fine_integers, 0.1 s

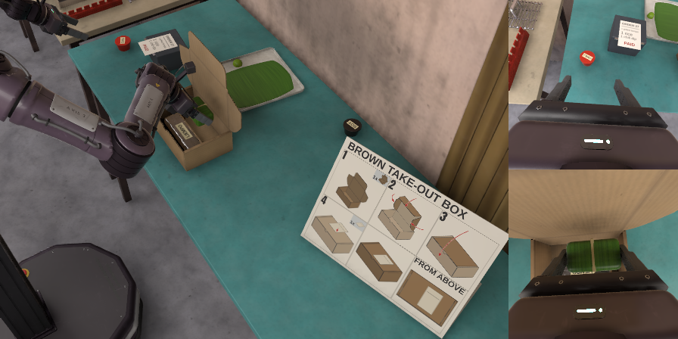R 569 -98 130, 59 -2 -81, -3 -100 0, 95. L 427 426 147, 74 -2 -68, -3 -100 0, 82. Base. Camera 56 -1154 1254, 36 54 -77, 83 -55 0
56898,-9839,12995,29782,-410,9663,9482,42722,42633,14673,28644,-401,12565,8200,0,0,0

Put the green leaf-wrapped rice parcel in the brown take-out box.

57120,-9773,12433,29775,-383,9667,9004,42753,42712,14629,28626,-388,12572,8200,-5,8,3
